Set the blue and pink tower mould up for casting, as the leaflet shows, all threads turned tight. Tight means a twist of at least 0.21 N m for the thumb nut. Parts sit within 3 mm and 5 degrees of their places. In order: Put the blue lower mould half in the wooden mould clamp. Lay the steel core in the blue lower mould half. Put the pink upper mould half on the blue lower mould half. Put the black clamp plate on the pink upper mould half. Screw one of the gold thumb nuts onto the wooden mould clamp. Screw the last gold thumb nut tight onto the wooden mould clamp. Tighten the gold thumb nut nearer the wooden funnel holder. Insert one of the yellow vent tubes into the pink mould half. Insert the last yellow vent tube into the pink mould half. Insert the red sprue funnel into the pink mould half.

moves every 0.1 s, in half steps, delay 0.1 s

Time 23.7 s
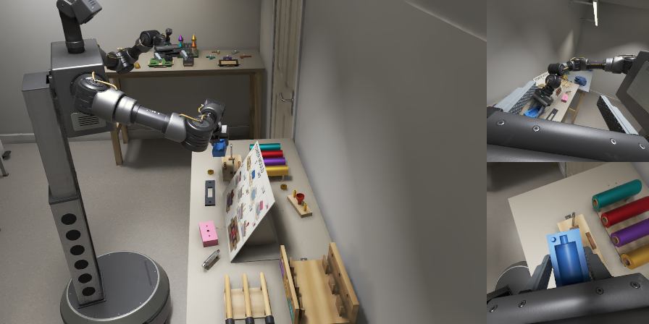C532 R475736677513584552599490492055e461671578 L423651719538507408408499462110e342680793

R499502504
R500498497500500500500
hold
R502500501
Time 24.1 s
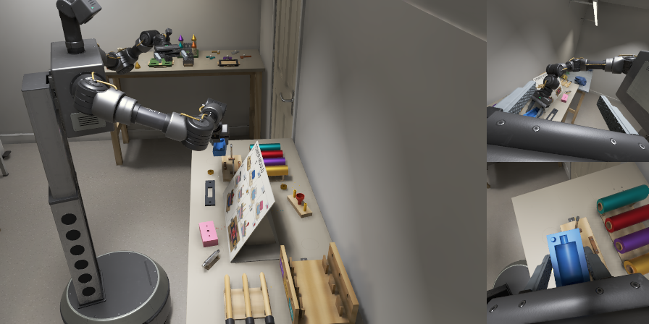C532 R475737678511584553599490495055e461672581 L422651719538507408408499462110e342680793

R512508507496496502500
R524518514493492505500
R539528521490490510500
R549540529487486510500
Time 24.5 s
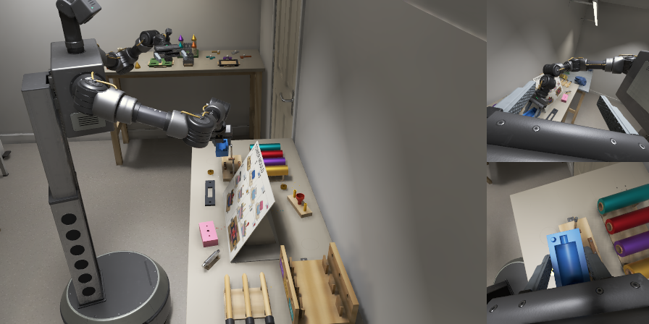C532 R479740680507586550600493499055e461671584 L422651719538507408408499462110e342680793

R549552529487486510500
R540564524488488508500
R526566513
R510560503
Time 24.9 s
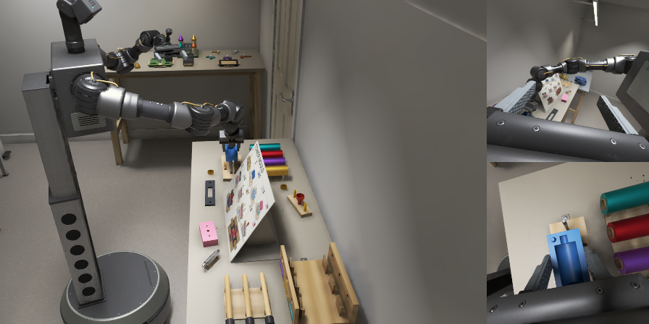C532 R488752686495590543600501509055e460670604 L423651719538507408408499462110e342680793

R502550497
R501536496
R500520497
hold
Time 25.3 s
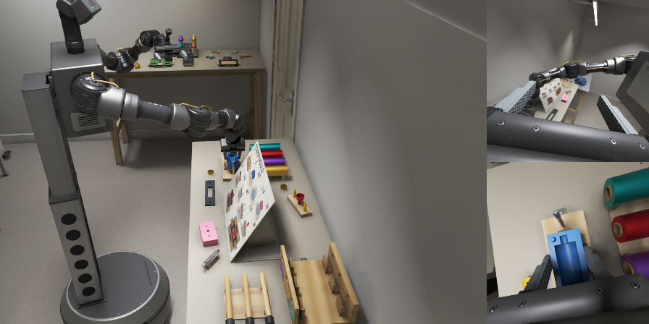C532 R489761686496590543600500509055e457675611 L422651719538507408408499462110e342680793

hold
R500498500
R501500498
R500508500
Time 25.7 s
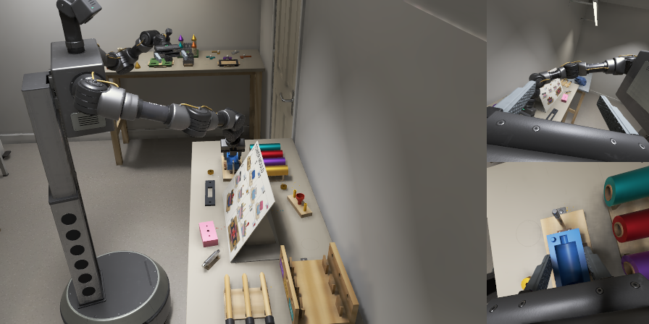C532 R489762686496590543600500509055e457675611 L422651719538507408408499462110e342680793

R500518500
R499520502
R499516502
hold
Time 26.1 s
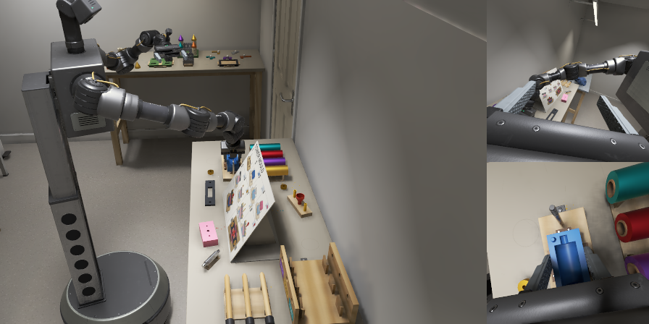C532 R489765686496590543600500509055e455676613 L422651719538507408408499462110e342680793

R501502498
hold
hold
R500502500500500500513
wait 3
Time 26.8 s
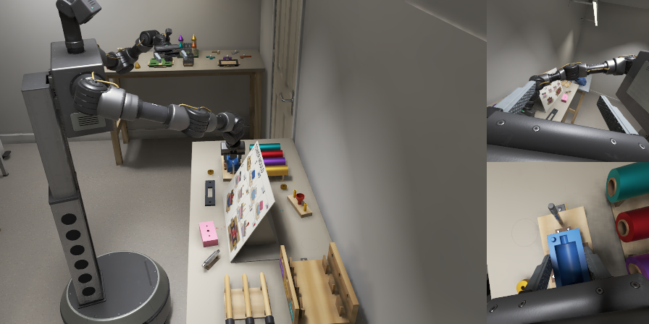C532 R489766686496590543600500509059e455677613 L422651719538507408408499462110e342680793

R500500500
hold
hold
hold
R500480490 L503514505505496504500
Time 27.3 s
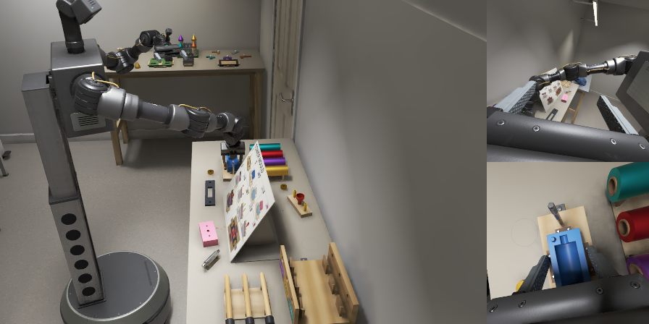C532 R489766686496590543600500509068e455677614 L422651719538507408408499462110e342680793

R501458480500500500540 L507532513509492507500
R499440469503500500540 L511550522514486511500
R490434461505504497540 L513564528519482515500
R474438456510510490536e511510378 L515570532522482515500
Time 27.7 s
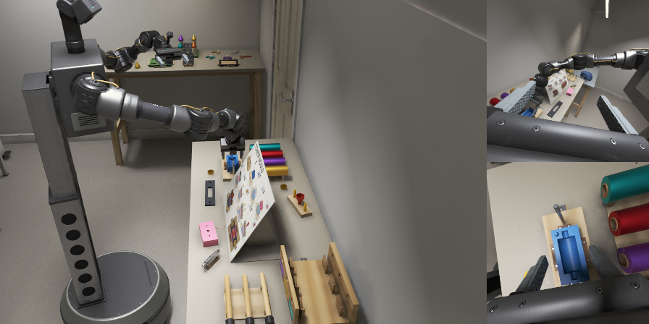C532 R488757681497590544600500508080e459674605 L424659723544516412411496455110e339678794

R459444455518514484500e493534361 L515570532522480515500
R452452448523518480500 L515572532523480516500
R449454442525522479500 L515576535523480519500
R452464428522528482500 L516576538523478519500
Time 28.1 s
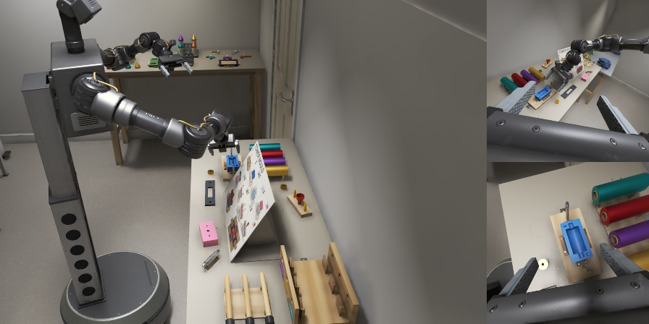C532 R480745671514583554599486496109e458678577 L428674730553535423419495442110e336676796

R461474415521536486500 L517578539523478519500
R471488402519542489500 L516578538525478517500
R481498393515546491500 L516576538525478517500
R489508389511546493500 L512570536522480517500
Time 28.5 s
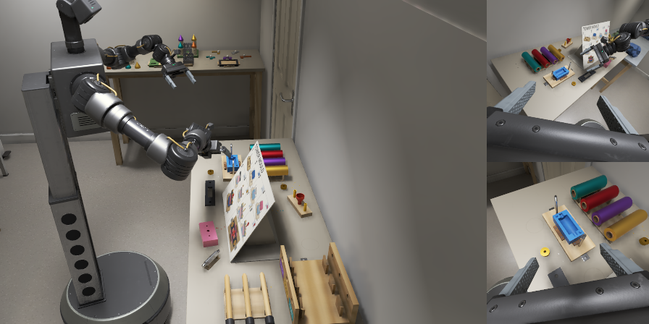C532 R473740655535573558593479471109e448683550 L431689737558552437428495430110e336675796

R493514387509548495500 L512566536520482516500
R496518387510550497500 L509554530518484512500
R499520386508550499500 L507538521514488508500
R498520383508550499500 L503520510506494505500
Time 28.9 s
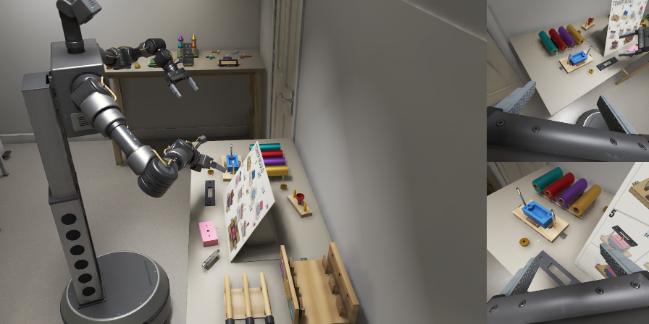C532 R471742628558567546574480436109e433686530 L434704745558568455440500420110e339676795

R498520383508550499500 L500506503
R498520381507550498500
R498520381507548498500e443516472
R498522378507550498500e449514477
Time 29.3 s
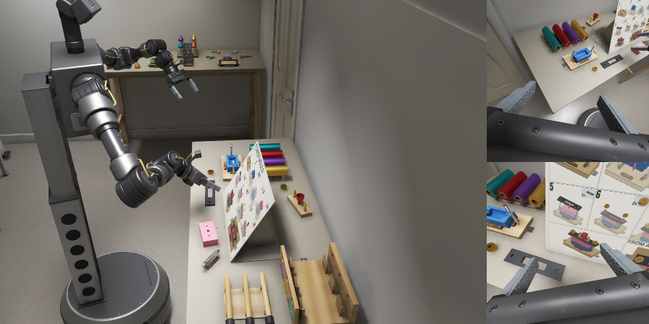C532 R470746604571565526546484413109e419687519 L434705746558569457441500419110e340676795

R498520378507550498500e456514485
R497520379507550498500e462512487
R495522378507550498500e469506488
R495522378507550498500
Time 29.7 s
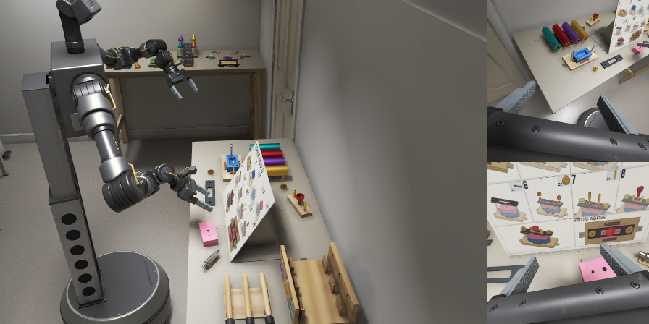C532 R469749579577564503512490401109e410688514 L434705746558569457441500419110e340676795

R494522380507552498500
R494522380507552498500
R492522378506550499500
R491520383506548499500
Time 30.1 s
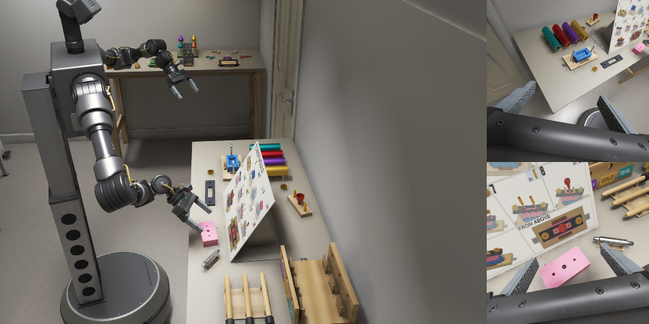C532 R468753557575563482481495402109e405686510 L434705746558569457441500419110e340676795

R491518393506546499500
R490514413506536499500
R494508437503526500500
R496504466503516500500
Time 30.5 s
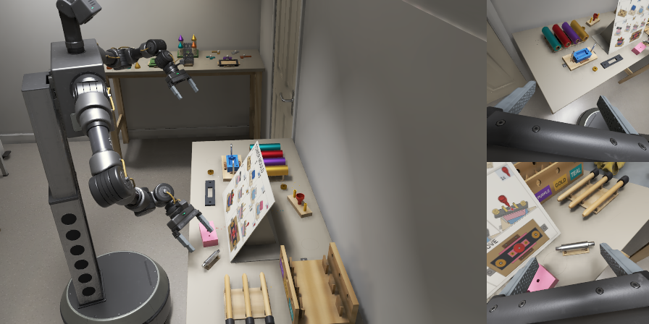C532 R466757533566564461449500414109e404677505 L434705746558569457441500419110e340676795

hold
hold
hold
L500500500
hold
